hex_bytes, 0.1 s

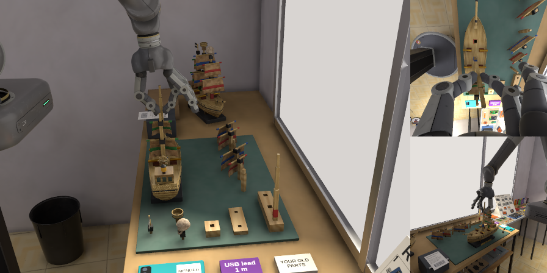R -138 410 1054, 8 100 1, 99 -8 7, 2, tips 0 -14 175, 30 94 177, 0 11 177, -30 94 176. Base. Camera 668, -1 43 90, 100 3 0

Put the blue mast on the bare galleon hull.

800800800800800800FFF800800800800800800800800800800800800800800800
